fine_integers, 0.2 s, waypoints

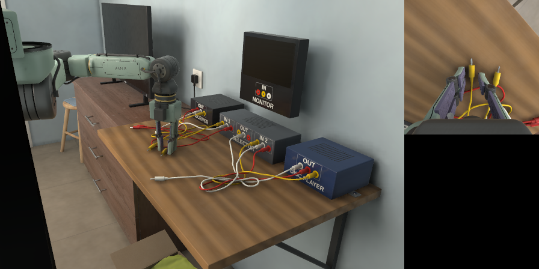R 598 63 23, 0 0 -100, -57 82 0, 28. Base. Camera 148 -783 458, 53 76 -38, 83 -56 2
59846,6303,2327,9377,-29963,-35,2774,0,0,0

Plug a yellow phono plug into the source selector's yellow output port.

59831,6331,2102,9366,-29985,-10,0,-37,-30,-1
